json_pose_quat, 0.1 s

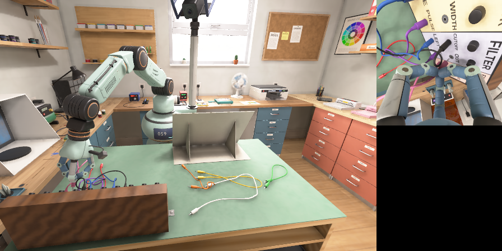R 625 -305 950, 14 -25 -96, 67 -69 27, 2, tips 0 -10 133, 6 3 130, -8 6 133. Base. Camera 1138 15 1339, -92 13 -38, 13 99 1
{"arm": {"position": [0.625, -0.305, 0.950], "rotation": [0.141, 0.919, 0.368, 0.019], "gripper": 0.002, "thumb": [0.000, -0.010, 0.133], "index": [0.006, 0.003, 0.130], "middle": [-0.008, 0.006, 0.133]}, "base": [0.000, 0.000, 0.000]}

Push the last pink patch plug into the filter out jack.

{"arm": {"position": [0.631, -0.307, 0.944], "rotation": [0.143, 0.920, 0.364, 0.015], "gripper": 0.000, "thumb": [0.000, -0.007, 0.131], "index": [0.005, 0.002, 0.130], "middle": [-0.003, 0.002, 0.130]}}
